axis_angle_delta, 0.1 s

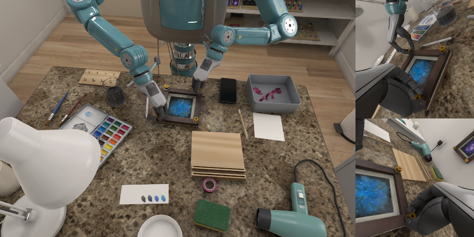R 588 -35 48, 0 -1 -100, 75 67 0, 8, tips 14 36 124, 24 58 125, 6 60 125. L 441 110 49, -1 1 -100, -87 49 1, 9, tips 16 -34 125, 24 -58 125, 7 -59 126. Base. Camera 1071 98 672, -60 -8 -80, -12 99 0

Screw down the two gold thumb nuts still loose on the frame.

right position: 0.0 0.1 0.0; rotation: 0.00 0.00 -1.00 23.5; gripper: 0.0; thumb: 0.3 1.3 -0.4; index: -0.2 -0.7 -0.2; middle: 0.0 -0.7 -0.3
left position: 0.1 0.1 0.0; rotation: -0.01 0.02 -1.00 23.0; gripper: 0.0; thumb: 0.0 -1.4 -0.5; index: -0.2 0.7 -0.2; middle: 0.0 0.8 -0.3
base: 0.0 0.0 0.0
